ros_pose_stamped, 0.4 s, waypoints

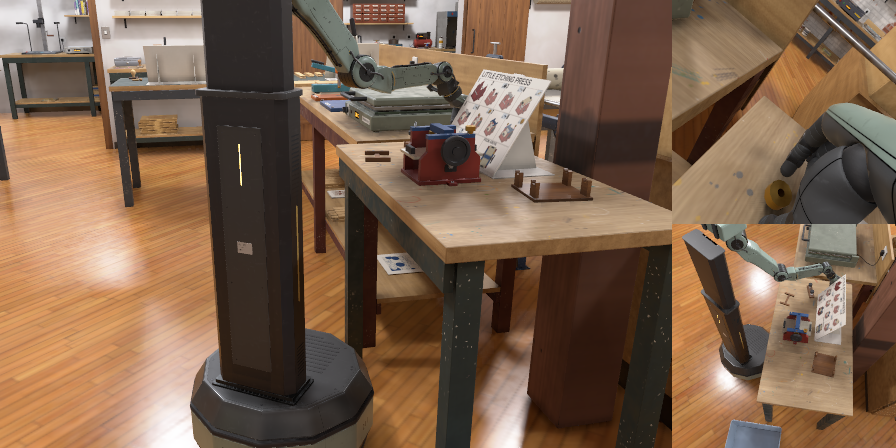R 669 -415 903, 0 0 -100, 62 -78 0, 29, tips 19 23 149, 20 90 150, 8 52 90, -13 48 79. Base. Camera -1486 -824 1300, 87 37 -32, 39 -92 0
pose: {position: {x: 0.6690, y: -0.4146, z: 0.9026}, orientation: {x: 0.944, y: 0.331, z: 0.000, w: 0.001}}
gripper: {position: 0.0295}
thumb: {thumb_x: 0.0194, thumb_y: 0.0226, thumb_z: 0.1489}
index: {index_x: 0.0197, index_y: 0.0900, index_z: 0.1498}
middle: {middle_x: 0.0078, middle_y: 0.0523, middle_z: 0.0897}
ring: {ring_x: -0.0134, ring_y: 0.0481, ring_z: 0.0795}
base: {forward: 0.0000, left: 0.0000, turn_left: 0.000}

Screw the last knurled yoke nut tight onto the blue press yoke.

pose: {position: {x: 0.6690, y: -0.4145, z: 0.9017}, orientation: {x: 0.945, y: 0.326, z: -0.002, w: 0.000}}
gripper: {position: 0.0178}
thumb: {thumb_x: 0.0195, thumb_y: 0.0321, thumb_z: 0.1489}
index: {index_x: 0.0198, index_y: 0.0841, index_z: 0.1498}
middle: {middle_x: 0.0077, middle_y: 0.0523, middle_z: 0.0895}
ring: {ring_x: -0.0134, ring_y: 0.0481, ring_z: 0.0796}
base: {forward: -0.0001, left: 0.0000, turn_left: 0.000}
